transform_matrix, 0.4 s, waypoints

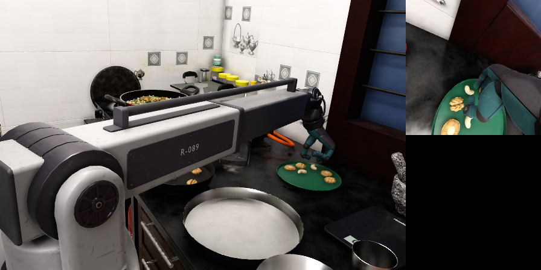R 862 261 862, -22 9 -97, 88 -41 -24, 7, tips 18 29 104, 18 66 105, 6 36 87, -9 31 78, -18 32 70. Base. Camera 18 -405 1319, 48 80 -35, 86 -50 5
matrix: 0.424 0.879 -0.220 0.862 0.906 -0.414 0.089 0.261 -0.013 -0.237 -0.972 0.862; gripper: 0.007; thumb: 0.018 0.029 0.104; index: 0.018 0.066 0.105; middle: 0.006 0.036 0.087; ring: -0.009 0.031 0.078; little: -0.018 0.032 0.070
base: 0.000 0.000 0.000

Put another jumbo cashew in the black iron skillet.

matrix: 0.410 0.885 -0.219 0.868 0.912 -0.400 0.089 0.260 -0.009 -0.236 -0.972 0.861; thumb: 0.018 0.030 0.104
